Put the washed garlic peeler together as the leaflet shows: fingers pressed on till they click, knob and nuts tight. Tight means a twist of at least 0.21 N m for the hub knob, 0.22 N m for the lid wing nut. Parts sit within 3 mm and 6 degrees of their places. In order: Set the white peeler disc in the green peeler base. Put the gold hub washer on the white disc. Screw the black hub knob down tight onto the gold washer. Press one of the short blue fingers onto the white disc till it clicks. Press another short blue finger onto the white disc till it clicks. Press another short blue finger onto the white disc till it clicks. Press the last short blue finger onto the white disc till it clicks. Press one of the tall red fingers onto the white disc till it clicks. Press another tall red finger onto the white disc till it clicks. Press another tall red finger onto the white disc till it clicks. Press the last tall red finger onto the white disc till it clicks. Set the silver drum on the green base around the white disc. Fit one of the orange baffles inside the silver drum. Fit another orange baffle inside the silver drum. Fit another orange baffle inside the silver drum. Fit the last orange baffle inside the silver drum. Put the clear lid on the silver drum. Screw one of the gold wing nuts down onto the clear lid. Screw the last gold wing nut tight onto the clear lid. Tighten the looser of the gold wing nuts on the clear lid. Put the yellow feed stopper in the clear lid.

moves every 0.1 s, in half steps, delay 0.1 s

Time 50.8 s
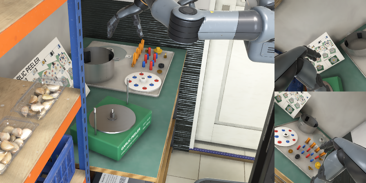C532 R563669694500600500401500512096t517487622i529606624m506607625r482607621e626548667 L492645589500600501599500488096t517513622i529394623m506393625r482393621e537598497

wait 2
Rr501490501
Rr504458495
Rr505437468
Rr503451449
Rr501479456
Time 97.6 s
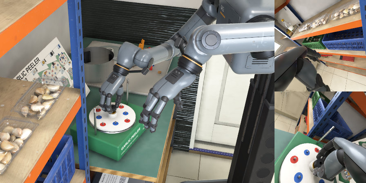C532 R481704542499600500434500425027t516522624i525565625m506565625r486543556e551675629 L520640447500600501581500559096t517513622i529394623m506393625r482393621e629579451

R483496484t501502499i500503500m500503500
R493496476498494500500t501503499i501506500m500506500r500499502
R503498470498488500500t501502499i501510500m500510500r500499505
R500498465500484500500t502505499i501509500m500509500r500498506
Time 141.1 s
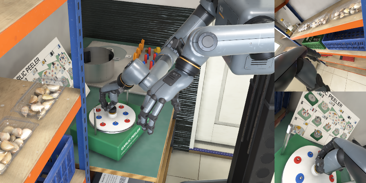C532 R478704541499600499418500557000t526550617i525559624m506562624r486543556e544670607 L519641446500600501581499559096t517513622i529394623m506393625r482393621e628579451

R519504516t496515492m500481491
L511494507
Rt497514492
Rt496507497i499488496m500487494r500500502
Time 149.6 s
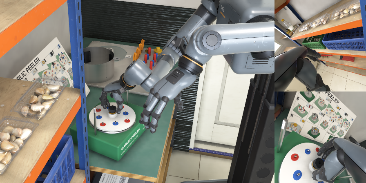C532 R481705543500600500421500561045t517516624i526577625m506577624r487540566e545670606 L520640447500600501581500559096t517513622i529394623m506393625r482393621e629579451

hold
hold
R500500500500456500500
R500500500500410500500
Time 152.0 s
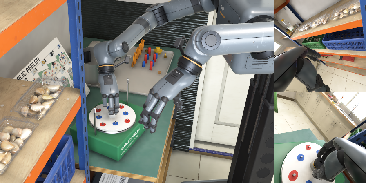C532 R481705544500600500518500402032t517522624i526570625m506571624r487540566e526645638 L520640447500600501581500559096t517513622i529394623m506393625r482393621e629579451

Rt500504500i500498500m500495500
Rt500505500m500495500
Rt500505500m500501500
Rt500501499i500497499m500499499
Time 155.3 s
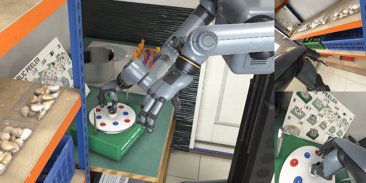C532 R479704543500600499423500564045t520516623i526577624m506578624r487540566e544669605 L519640447500600501581500559096t517513622i529394623m506393625r482393621e628579451

R504500501t499501500
R496502501500498498500t507515502
Rt508517503
Rt505511501 L498500500
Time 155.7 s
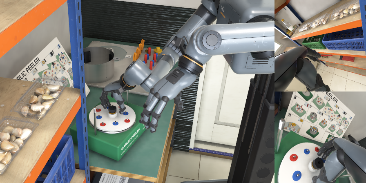C532 R481705544500600500423500563052t514508623i526577624m506577624r487540566e544670606 L520640447500600501581500559096t517513622i529394623m506393625r482393621e629579451

hold
hold
Rt500501500
hold
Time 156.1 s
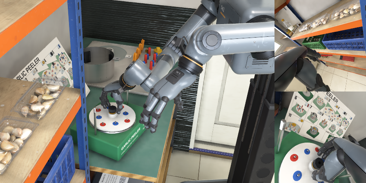C532 R481705543500600500422500563045t517516623i526577624m506577624r487540566e544670606 L521640447500600501581500559096t517513622i529394623m506393625r482393621e629579451

hold
hold
hold
R500500500500456500500
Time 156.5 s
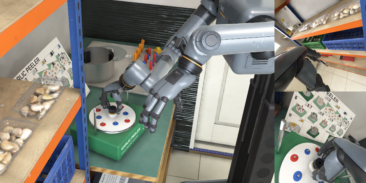C532 R481705543500600500422500563045t517516624i526577624m506577624r487540566e544670606 L520640447500600501581500559096t517513622i529394623m506393625r482393621e629579451

R498502498500410500500 L500500502
R502502500500394500500e488496608
R503500503498392500500
R503500503498392500500
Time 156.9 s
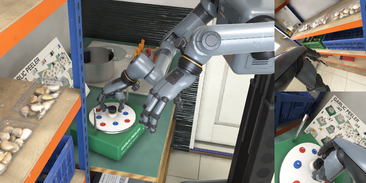C532 R481705543500600501400500494045t517516624i526577624m506577624r487540566e542669627 L520640447500600501581500559096t517513622i529394623m506393625r482393621e629579451

R502500500498400500500e484462582
R500498498498438500500
R500498500498478500500
R500500500
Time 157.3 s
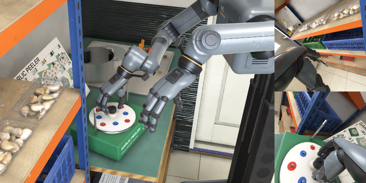C532 R481705543500600501414500449045t517516624i526577624m506577624r487540566e540664637 L520640447500600501581500559096t517513622i529394623m506393625r482393621e629579451

hold
Rt500503500i500498500m500497500
Rt500505500i500496500m500495500
Ri500496500
Rt500504500i500496500m500495500
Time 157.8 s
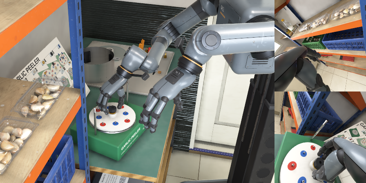C532 R481705543500600500414500449040t517518624i526576624m506575624r487540566e540664638 L520640447500600501581500559096t517513622i529394623m506393625r482393621e629579451

Rt500504500i500496500m500495500
Rt500504500i500496500m500495500
Rt500504500i500496500m500495500
Rt500504500i500496500m500495500
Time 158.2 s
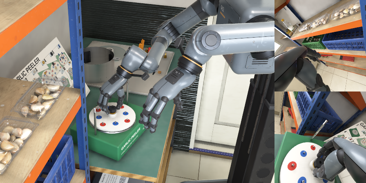C532 R481705543500600500414500449030t517523624i526570624m506568624r487540566e540664638 L520640447500600501581500559096t517513622i529394623m506393625r482393621e629579451

Rt500504500i500496500m500501500
Rt500499500i500496500m500501500
Rt500506499i500498500m500496499
Rt502520495i499492498m500489497r500501498
R500500500500504500500t502522493i499491497m500489496r500500497
R500500500500524500500t502524492i499490496m500488495r500500497
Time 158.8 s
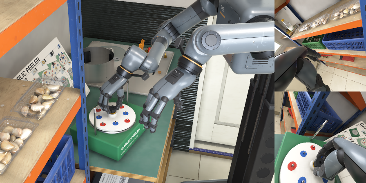C532 R481705543500600500414500449024t517526624i525566625m506566625r487540566e540664638 L520640447500600501581500559096t517513622i529394623m506393625r482393621e629579451

R500500500500544500500t503525492i499489497m500487495r500500497
R498498500500552500500t504528490i499488496m500485494r500500497
R498498502500552500500t507531488i499486496m500484493r500500497
R499498504502534500500t510534486i499485495m500482492r500500497
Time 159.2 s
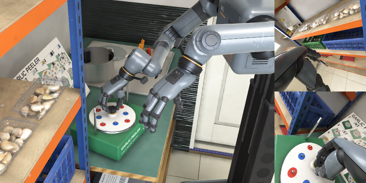C532 R481705543501600500404501474022t512527623i525565624m506566625r487540562e542668632 L520640447500600501581500559096t517513622i529394623m506393625r482393621e629579451

Rt512534486m500484493
Rr500501498
Rr500501498 L500500502
R498498500500504500500 L500500500
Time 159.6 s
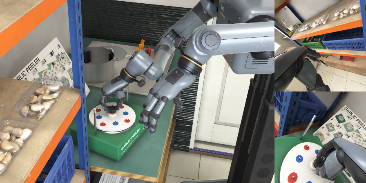C532 R481705543500600500401500488020t512528623i525566624m506565624r487541559e542669628 L520640447500600501581500559096t517513622i529394623m506393625r482393621e629579451

R498498500500518500500
R498498500500532500500t513534486i499484494r500501499e500504473
R498498498500524500500
hold
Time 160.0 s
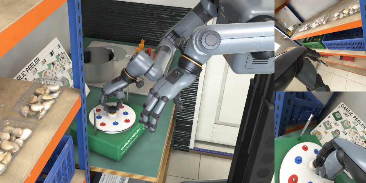C532 R481705543500600500400500502020t511528623i525565624m506564624r487542557e543670625 L520640447500600501581500559096t517513622i529394623m506393625r482393621e628579451

hold
R500498498500520500500t515534485r500501500
R498498498500536500500
R498498498500526500500 L500500498
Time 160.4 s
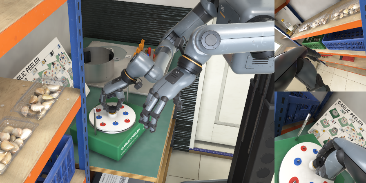C532 R481705543500600500400500508020t511528623i525565624m506564624r486542557e543670623 L520640447500600500581500559096t517513622i529394623m506393625r482393621e628579451

Rt516534485m500487494
R499498494
hold
R499498494498506500500t517534485i498482494m500489495
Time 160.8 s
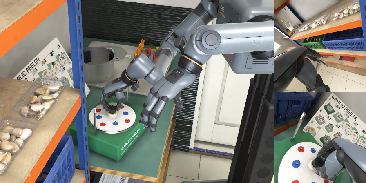C532 R481705544500600501402500518019t511528623i525566624m506561623r486543557e543671621 L520640447500600500581500559096t517513622i529394623m506393625r482393621e628579451

R499498494498520500500
R497498493500534500500
R498498491500526500500t518534485m500491496
Rt507532487i499484495m500493497
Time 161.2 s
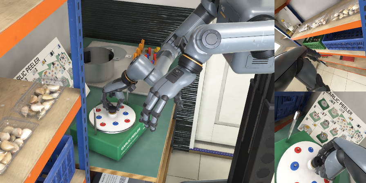C532 R481705545501600501406500533015t513529622i525566624m506556621r486543557e544671617 L521639448499600500581500559096t517513622i529394623m506393625r482393621e628579451

hold
hold
Rt507523492i499488496m500495497
Rt503508498i500496499m500498499
Rt501499500i500501500m500501500
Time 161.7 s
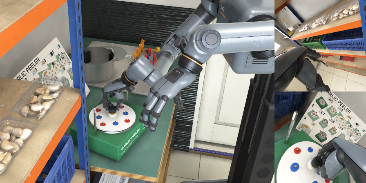C532 R481705545501600501406500535015t510530622i525566624m506557621r486543557e544671616 L521639448500600500581500559096t517513622i529394623m506393625r482393621e628579451

Rt501499500i500501500m500501500
Rt501499500i500502500m500502500
Rt502500500i500503500m500502500
Rt504496500i501506500m500507500r500499501
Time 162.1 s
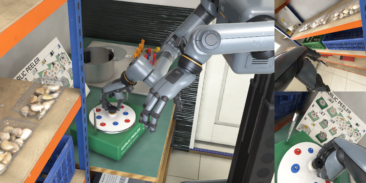C532 R481705544501600501406500535022t509526622i525568624m506560622r486543557e544671615 L520640447500600500581500559096t517513622i529394623m506393625r482393621e629579451

Rt507490500i501511500m500516501r500499505
R499500496t508489501m500519502r500499505 L498502500
R500500500t505493501i500504501m500515502r500499505
Rt501499500i500499500m500504501r500499505
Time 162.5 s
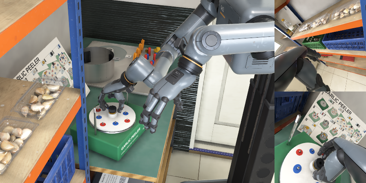C532 R480705543501600500406500535048t517515623i526579624m506580624r487542562e544671615 L520640447500600501581500559096t517513622i529394623m506393625r482393621e629579451

Rt500501500i500498500m500498500r500499504
Rm500496500r500499503 L500498502
hold
Rt500501500
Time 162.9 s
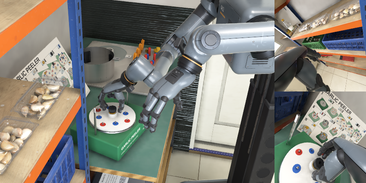C532 R481705543501600500406501535045t517515623i526577624m506577624r487540566e544671615 L520640447500600501581500559096t517513622i529394623m506393625r482393621e628579451

hold
L502500500
hold
R500500498 L502500498
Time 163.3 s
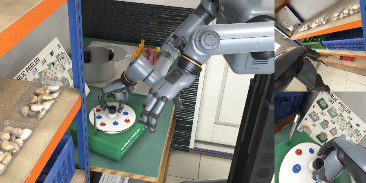C532 R481705543501600500406501535044t517516623i526577624m506577624r487540566e544671615 L520640447500600501581500559096t517513622i529394623m506393625r482393621e628579451

hold
R500498498
R500494500
R500482502
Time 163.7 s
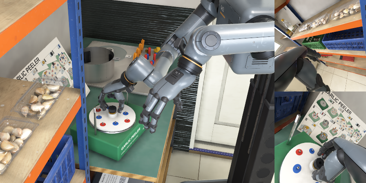C532 R481705543501600500406501535044t517516623i526577624m506577624r487540566e544671615 L520640447500600501581500559096t517513622i529394623m506393625r482393621e629579451

R500472502
R500468500e489492502
R502470498e490492500
R502484500
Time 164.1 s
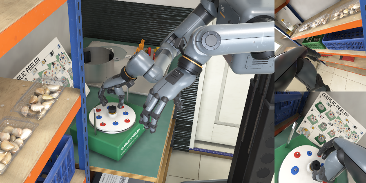C532 R481699543500600500406500535044t517516623i526577624m506577624r487540566e542670615 L520640447500600501581500559096t517513622i529394623m506393625r482393621e629579451

R500494500
hold
hold
R493486523500498500500t500502500i500498500m500498500e488492526
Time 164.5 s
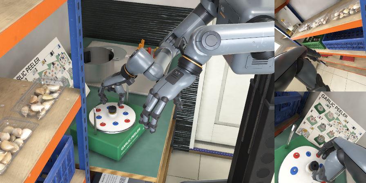C532 R481697543501600500406501535044t517516623i526577624m506577624r487540566e542669615 L520640447500600501581500559096t517513622i529394623m506393625r482393621e629579451

R485470548500496500500t500508500i499492500m500492500e483486549
R477460577500492500500t500503500i500499500m500499500e486482573
R470456600500490500500t501514498i500494499m500494499r500500498e497482587
R471456610500488500500t500502500i500496500m500496500r500500501e508486592
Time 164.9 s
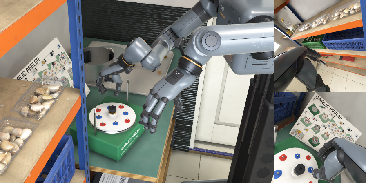C532 R477691555500600500405500530035t517521623i526573624m506573624r487540566e539667624 L520640447500600501581500559096t517513622i529394623m506393625r482393621e629579451

R477458614500488500500t500502501r500500501e519486592
R482462617500488500500t499500501i500497501m500497501e526486594
R488466618500488500500t501512498i500495499m500495499r500500499e537482594
R496474622500488500500t500501500i500499500m500499500r500501500
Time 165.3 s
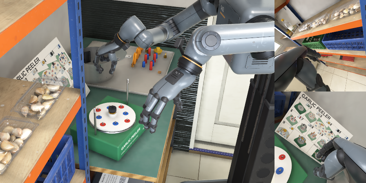C532 R472682581500600500402500521025t517526623i525567625m506567625r487540567e543664645 L520640447500600501581500559096t517513622i529394623m506393625r482393621e629579451

R503480624500488500500r500500501
R516488622502488500500r500500501
R527496621502488498500e586488572
R536506616500490498500
